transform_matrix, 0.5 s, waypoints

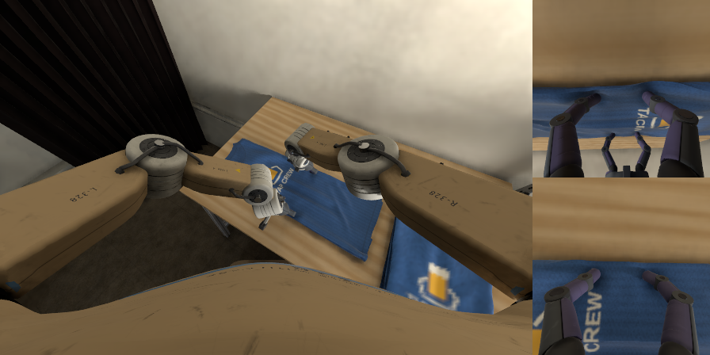R 539 -160 17, 41 -25 -88, -52 -85 0, 62, tips 0 -39 146, 0 39 146. L 358 -55 17, 36 -22 -91, 52 85 0, 61, tips 0 40 146, 0 -38 146. Base. Head 0 57. Camera 84 0 647, 54 0 -84, 0 -100 0
right matrix: 0.752 -0.520 0.406 0.539 -0.457 -0.854 -0.248 -0.160 0.475 0.001 -0.880 0.017; gripper: 0.062; thumb: 0.000 -0.039 0.146; index: 0.000 0.039 0.146
left matrix: -0.774 0.521 0.361 0.358 0.471 0.853 -0.224 -0.055 -0.424 -0.003 -0.905 0.017; gripper: 0.061; thumb: 0.000 0.040 0.146; index: 0.000 -0.038 0.146
base: 0.000 0.000 0.000
head: 0.000 1.000

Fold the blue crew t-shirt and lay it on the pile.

right matrix: 0.755 -0.520 0.401 0.537 -0.458 -0.854 -0.245 -0.161 0.470 0.001 -0.883 0.013; gripper: 0.036; thumb: 0.000 -0.028 0.145; index: 0.000 0.026 0.146
left matrix: -0.774 0.521 0.359 0.357 0.473 0.853 -0.219 -0.054 -0.420 0.001 -0.907 0.013; gripper: 0.035; thumb: 0.000 0.029 0.145; index: 0.000 -0.025 0.145
base: 0.000 0.000 0.001
